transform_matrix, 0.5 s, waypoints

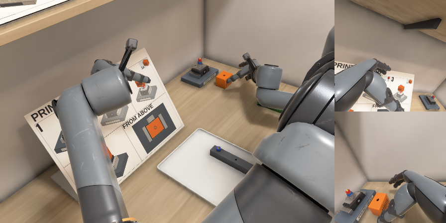R 497 -385 72, 80 -2 -60, 0 -100 3, 88, tips 17 -6 124, 28 99 125, 6 99 125, -13 40 66. L 557 106 308, 16 -81 -56, -99 -16 -5, 96, tips 17 13 122, 29 -106 123, 6 -107 125, -18 -107 121. Base. Camera 56 504 684, 53 -57 -63, -77 -63 -7
right matrix: 0.603 0.002 0.798 0.497 0.024 -1.000 -0.016 -0.385 0.797 0.029 -0.603 0.072; gripper: 0.088; thumb: 0.017 -0.006 0.124; index: 0.028 0.099 0.125; middle: 0.006 0.099 0.125; ring: -0.013 0.040 0.066
left matrix: 0.050 -0.986 0.160 0.557 -0.558 -0.160 -0.814 0.106 0.828 -0.048 -0.559 0.308; gripper: 0.096; thumb: 0.017 0.013 0.122; index: 0.029 -0.106 0.123; middle: 0.006 -0.107 0.125; ring: -0.018 -0.107 0.121
base: 0.000 0.000 0.000

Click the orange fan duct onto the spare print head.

right matrix: 0.574 -0.021 0.818 0.492 -0.021 -1.000 -0.011 -0.388 0.818 -0.011 -0.575 0.065; thumb: 0.017 -0.005 0.124; index: 0.028 0.098 0.125; middle: 0.006 0.098 0.125; ring: -0.013 0.040 0.067
left matrix: 0.044 -0.987 0.156 0.557 -0.559 -0.154 -0.815 0.106 0.828 -0.051 -0.558 0.308
